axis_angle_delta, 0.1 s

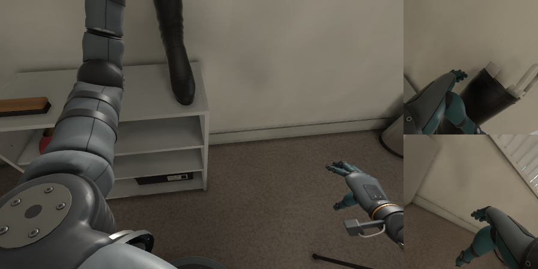R 551 -113 505, 33 24 -91, 74 53 41, 96, tips 15 -12 123, 21 106 124, 4 106 125, -12 107 122, -28 104 102. L 549 547 1009, 96 10 -27, 10 -100 -3, 96, tips 15 28 114, 21 -121 115, 4 -122 115, -12 -123 112, -29 -118 91. Camera 115 49 1032, 51 40 -76, 62 -79 0

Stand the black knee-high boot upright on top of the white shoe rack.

right position: 0.0 0.0 0.0; rotation: 0.97 -0.17 -0.19 0.1; thumb: 0.0 0.0 0.0; index: 0.0 0.0 0.0; ring: 0.0 0.0 0.0
left position: -3.2 -0.4 0.1; rotation: -0.24 0.53 -0.81 0.2; thumb: 0.0 0.1 0.0; index: 0.0 0.0 0.0; middle: 0.0 0.0 -0.1; ring: 0.0 0.1 0.0; little: 0.0 0.0 0.0
